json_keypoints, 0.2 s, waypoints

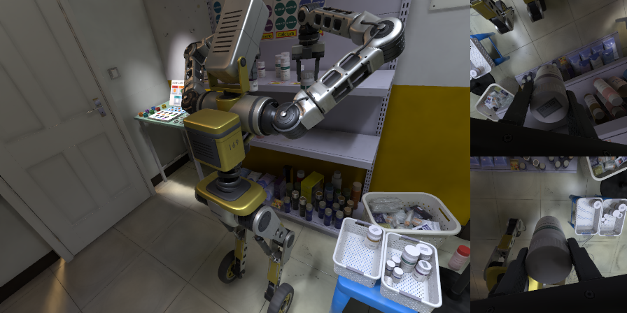R 338 -136 1203, 1 1 -100, 34 -94 0, 51. L 343 135 1203, 0 0 -100, 53 85 0, 43. Base. Camera -493 -526 1448, 59 61 -53, 64 -75 -15
{"right": {"points": [337.5, -137.0, 1323.1, 326.0, -102.9, 1203.3, 350.4, -169.7, 1203.0]}, "left": {"points": [342.3, 134.7, 1323.3, 359.2, 161.4, 1203.3, 326.1, 108.3, 1203.2]}, "base": [0.0, 0.0, 0.000]}

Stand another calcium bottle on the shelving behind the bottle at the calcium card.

{"right": {"points": [338.0, -135.9, 1324.0, 328.2, -106.5, 1204.1, 349.2, -164.1, 1203.9]}, "left": {"points": [342.1, 135.1, 1323.3, 356.1, 157.4, 1203.3, 328.5, 113.0, 1203.2]}, "base": [56.1, 2.9, 0.105]}
